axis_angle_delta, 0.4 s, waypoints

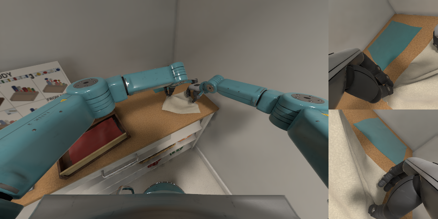R 649 -176 835, 3 2 -100, 90 43 4, 41, tips 15 19 124, 21 74 126, 4 75 126. L 599 -27 927, 1 0 -100, -95 -31 -1, 0, tips 15 -38 124, 22 -46 124, 3 -44 124. Base. Head 0 52. Camera 142 0 1360, 62 0 -79, 0 -100 0

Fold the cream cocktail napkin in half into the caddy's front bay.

right position: 0.2 0.2 -1.9; gripper: 4.1; thumb: 0.0 -0.1 0.0; index: 0.0 0.0 0.0; middle: 0.0 0.0 0.0
left position: 0.1 -0.1 -0.5; thumb: 0.3 -2.1 -0.8; index: -0.2 1.4 -0.7; middle: 0.1 0.5 -0.3
base: 0.0 0.0 0.0
head: -0.1 0.0
